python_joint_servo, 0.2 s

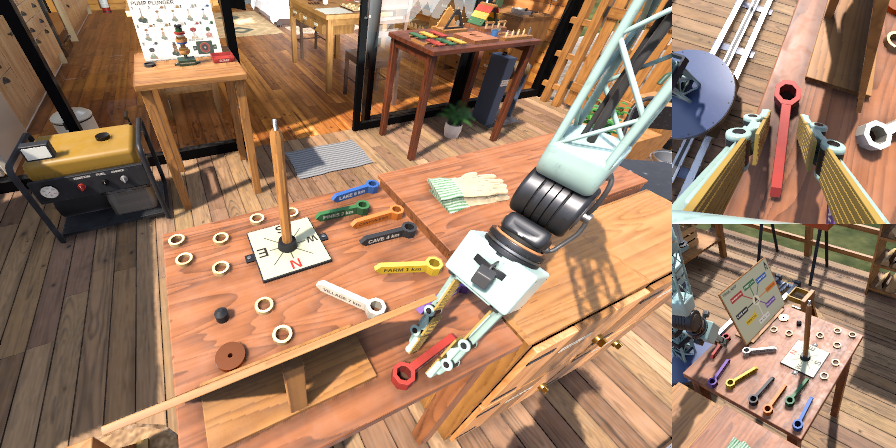R joints 30 50 125 44 34 7, 530 -142 39, -9 50 -86, 99 17 0, 41. Torso joints 148. Base. Camera 350 144 617, 66 -32 -68, -41 -91 3
arm.servo_j([0.530, 0.879, 2.179, 0.767, 0.585, 0.121])
arm.gripper.move(0.041)
torso.move(0.148)
base.move(0.000, 0.000, 0.000)

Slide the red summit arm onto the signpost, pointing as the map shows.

arm.servo_j([0.524, 0.884, 2.190, 0.797, 0.564, 0.094])
arm.gripper.move(0.001)
